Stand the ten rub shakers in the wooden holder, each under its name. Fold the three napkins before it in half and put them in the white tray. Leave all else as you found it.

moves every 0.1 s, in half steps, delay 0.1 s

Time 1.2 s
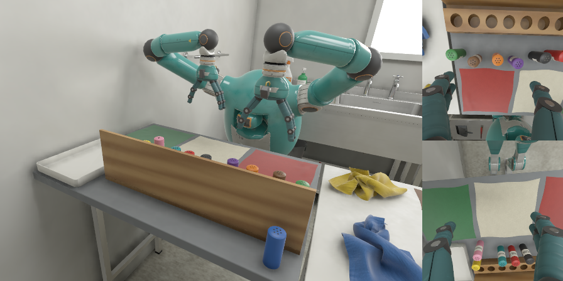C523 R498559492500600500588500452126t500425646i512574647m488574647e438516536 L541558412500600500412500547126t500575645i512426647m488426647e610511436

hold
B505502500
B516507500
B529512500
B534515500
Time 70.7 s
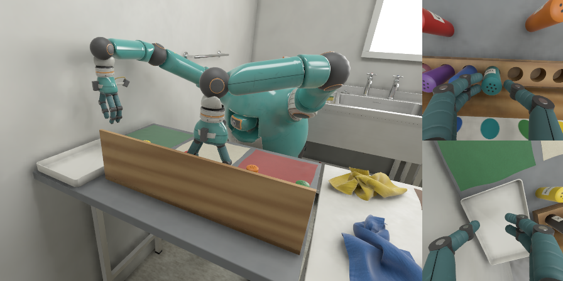C523 R412570465501600500573499432044t500469646i512529647m488530647e440520533 L502584393498600499588501453037t500528646i512475646m488473647e575516410

L500488500i500499500m500499500
L500476500t500501500i500498500
L500468503
L503468502t500502500i500497500m500498500
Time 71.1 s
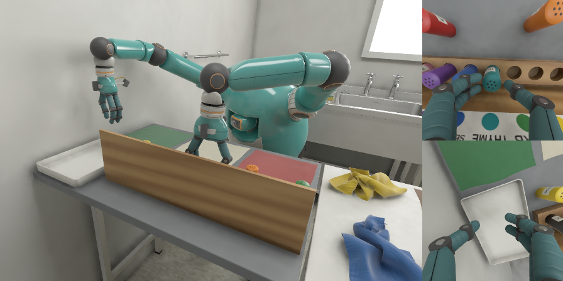C523 R412570465501600500573499432044t500469646i512529647m488530647e440520533 L502580393498600499588501453039t500529646i512473646m488472647e576515411

L521472498t500502500i500497500
L542482496501500498500t500504500i500496500m500496500e539486501
L572486492
L592488492501500498500t500504500i500496500m500496500
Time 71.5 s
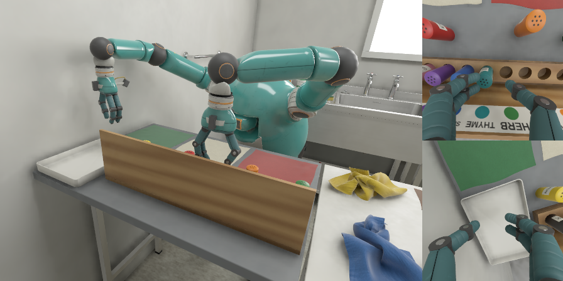C523 R412570465501600500573499432044t500469646i512529647m488530647e440520533 L508575393499600500588501453045t500532646i512470646m488469647e580512411

L600492490e594518488
L597496491501500498500t500503500i500496500m500497500e592526492
L591500493e584526496
L584502496t500503500i500497501m500497500e579530500
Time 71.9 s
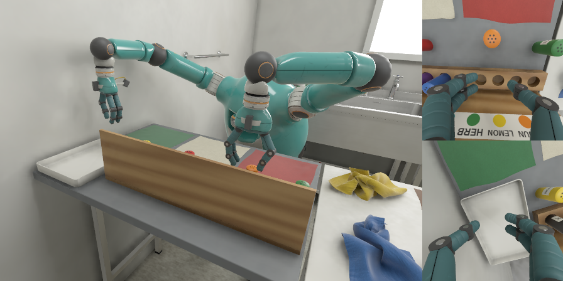C523 R412570465501600500573499432044t500469646i512529647m488530647e440520533 L530573391499600500588501453052t500535646i512466646m488466647e600515409

L584506496i500498500e574532503
L585508494t500503500i500497500m500497500
L582506495
L580508495t500502500i500498500m500497500
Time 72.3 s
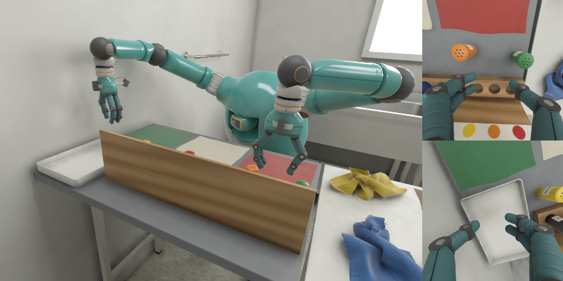C523 R412570465501600500573499432044t500469646i512529647m488530647e440520533 L548574390499600500588501453057t500538646i512463646m488464647e618522410

L571508497m500498500
L558508497t500501500i500499500
L541506497
L526504499
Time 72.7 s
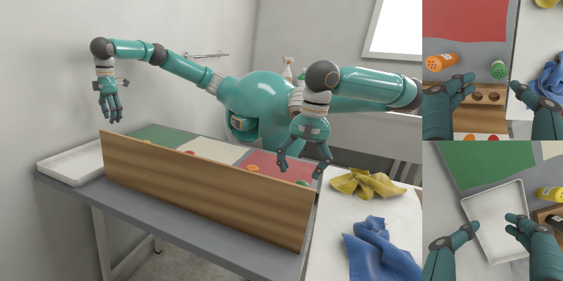C523 R412570465501600500573499432044t500469646i512529647m488530647e440520533 L562576389499600500588501453060t500539646i512462646m488462647e631529414

L513502499
hold
hold
hold
L502508501t500499500i500501500m500501500
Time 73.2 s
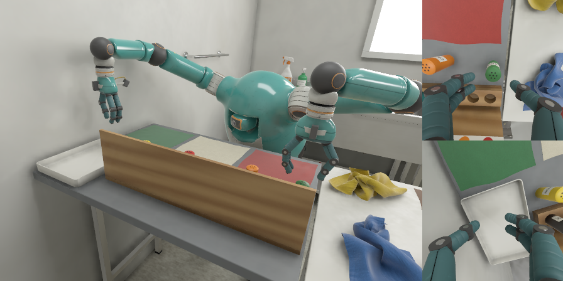C523 R412570465501600500573499432044t500469646i512529647m488530647e440520533 L565576389500600500588501453060t500539646i512462646m488462647e634530415

L505516503t500497500i500503500m500503500
L505524503500502497500t500496500
L505528503t500497500i500503500m500503500
L502530501500500500500t500496500i500503500m500503500
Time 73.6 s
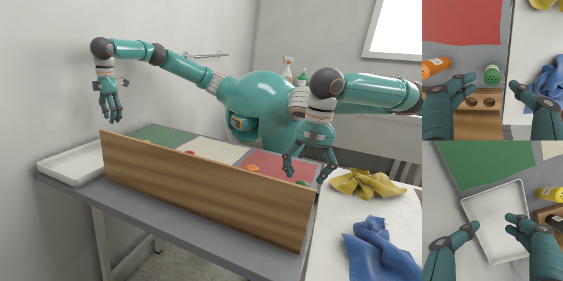C523 R412570465501600500573499432044t500469646i512529647m488530647e440520533 L566580390501600500588499452055t500537646i512464646m488464647e635531416

L502528501t500498500
L500524500t500495499i500503499m500504499
L500518500t500501500i500501500m500501500
L500510500t500501500
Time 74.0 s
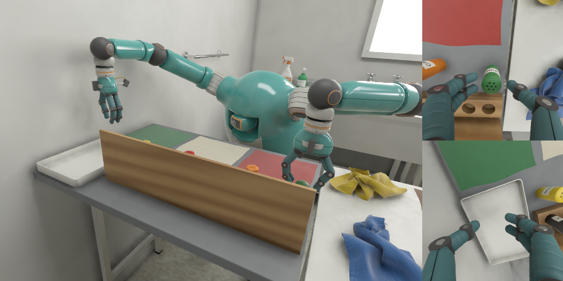C523 R412570465501600500573499432044t500469646i512529647m488530647e440520533 L566586390501600500588500453049t500533645i512467646m488467646e636532416

hold
hold
Lt500496500i500504500m500504500
Lt500488500i500512500m500512500
Lt500488500m500512500
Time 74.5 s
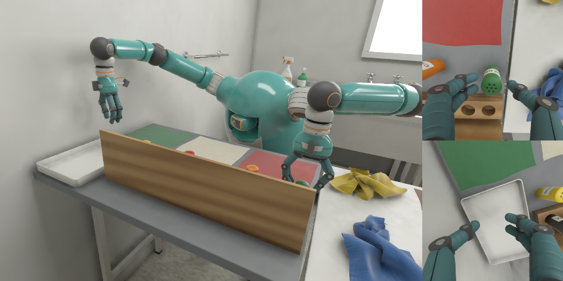C523 R412570465501600500573499432044t500469646i512529647m488530647e440520533 L566587390500600500588500453047t500533645i512468646m488468647e636532416

Lt500489500i500512500m500512500
Lt500497499i500503499m500503499
Lt500493498i500504499m500506498
Lt500488495i500506497m500509496
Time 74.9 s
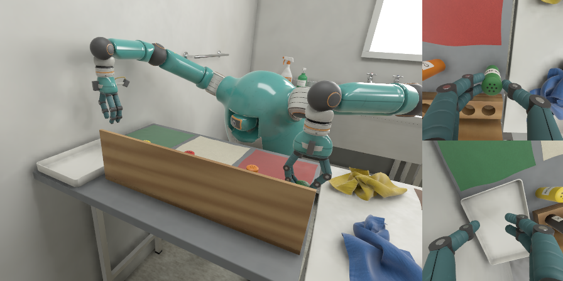C523 R412570465501600500573499432044t500469646i512529647m488530647e440520533 L566587390500600500588500453029t500524646i512478646m488476647e636532416

Lt500492497i500504499m500507498
Lt500491498i500505499m500508498
Lt500492498m500509498
hold
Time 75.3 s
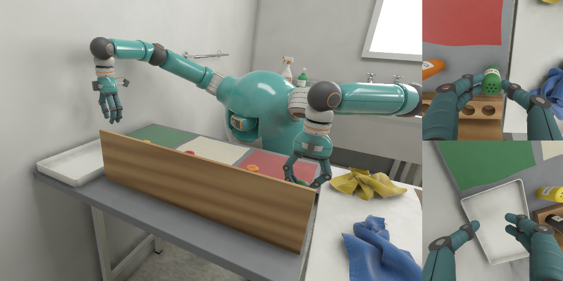C523 R412570465501600500573499432044t500469646i512529647m488530647e440520533 L566587390500600500588500453028t500522645i512479646m488476647e636532416

hold
L496488499
L492474497
L488462496
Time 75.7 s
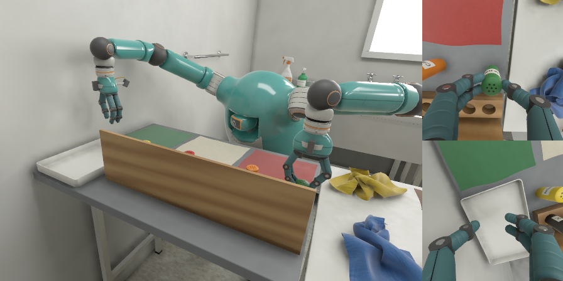C523 R412570465501600500573499432044t500469646i512529647m488530647e440520533 L565585390501600500588500453028t500523645i512479646m488477647e636532416

L483458496
L467462491t500490497i500506498m500510497
L451470490t500489496i500507498m500511497
L436478486t500487496i500508498m500512497
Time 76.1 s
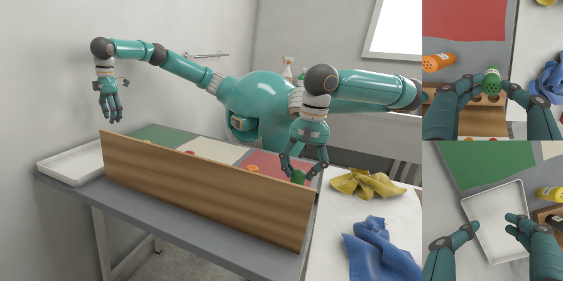C523 R412570465501600500573499432044t500469646i512529647m488530647e440520533 L560577388500600500588500453027t500522645i512479646m488477647e631529414

L424484485
L419490489499500502500
L419494494t500488496
L415496498
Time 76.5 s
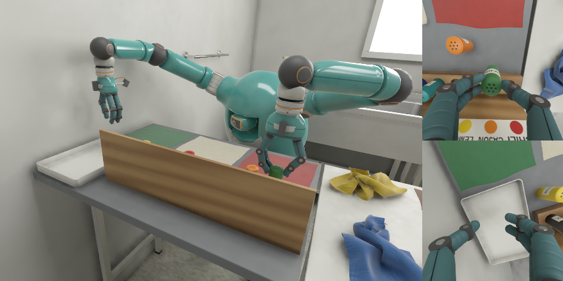C523 R412570465501600500573499432044t500469646i512529647m488530647e440520533 L544574386500600500588500453027t500522645i512479646m488477647e616523409

L414498500
L421498500e426482497
L434500502
L449502503
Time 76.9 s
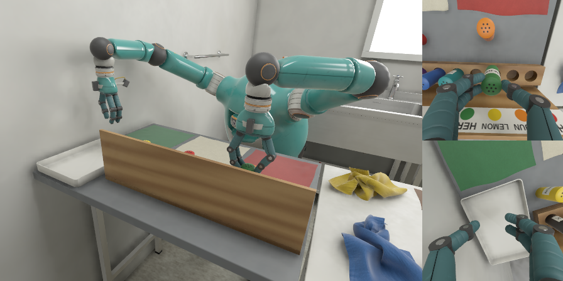C523 R412570465501600500573499432044t500469646i512529647m488530647e440520533 L526574386500600500588500453027t500522645i512479646m488477647e599519407

L457506501
L464510502
L472514502
L479512502
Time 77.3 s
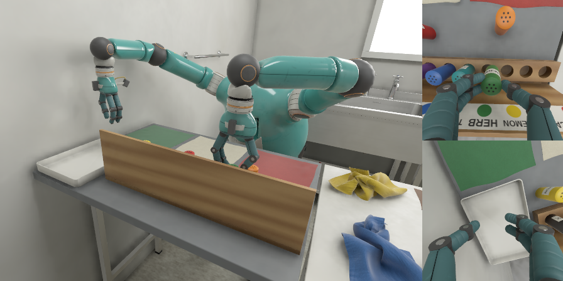C523 R412570465501600500573499432044t500469646i512529647m488530647e440520533 L517575386500600500588500453027t500522645i512479646m488477647e590519407

L484510501
hold
hold
hold
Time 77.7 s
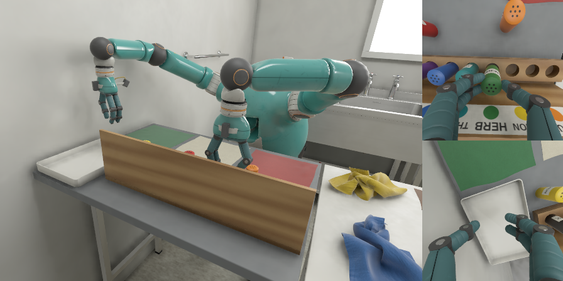C523 R412570465501600500573499432044t500469646i512529647m488530647e440520533 L514577386500600500588500453027t500522645i512479646m488477647e586519407

hold
L502502501
L502504501
L503508500
L501512498
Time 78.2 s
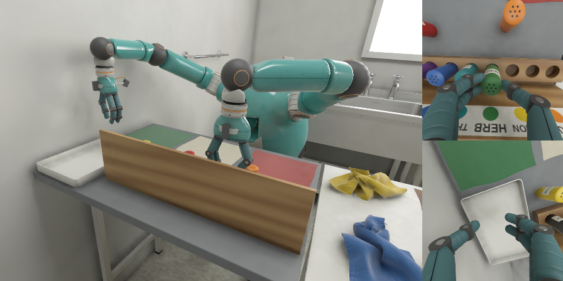C523 R412570465501600500573499432044t500469646i512529647m488530647e440520533 L514578386500600500588500453027t500522645i512479646m488477647e587520407

L500518500
L499522502499500502500
L500522500
L501518498
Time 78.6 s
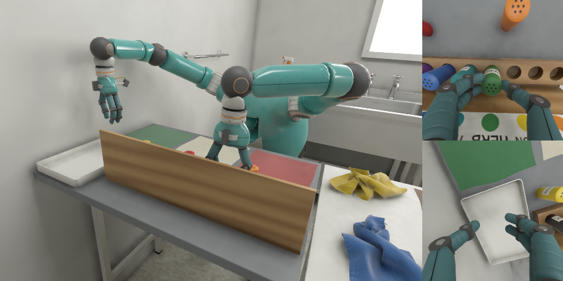C523 R412570465501600500573499432044t500469646i512529647m488530647e440520533 L514582386499600499588500453027t500522645i512479646m488477647e587521406

L500510500
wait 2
L500500500t500491497i500506498m500509497
Lt500497499i500502499m500503499
Lt500501500i500499500m500499500
Lt500502500i500498500m500498500
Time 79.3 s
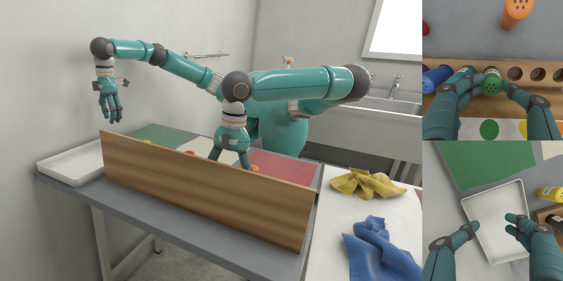C523 R412570465501600500573499432044t500469646i512529647m488530647e440520533 L515584386499600499588500453028t500523645i512478646m488476647e588522406

Lt500503500i500497500m500497500
Lt500504500i500496500m500496500
Lt500503500
Lt500502500i500497500m500499500
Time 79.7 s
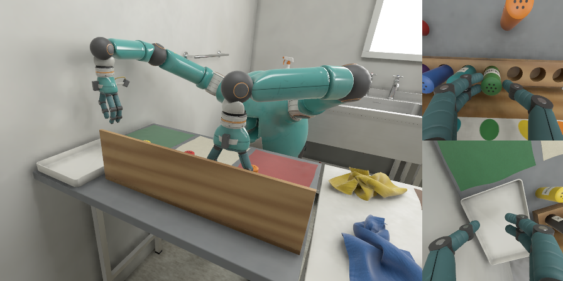C523 R412570465501600500573499432044t500469646i512529647m488530647e440520533 L515584386499600499588500453035t500526645i512475646m488473647e588522406

Lt500501500
hold
hold
L500488500t500501500
L502476501i500499500m500499500
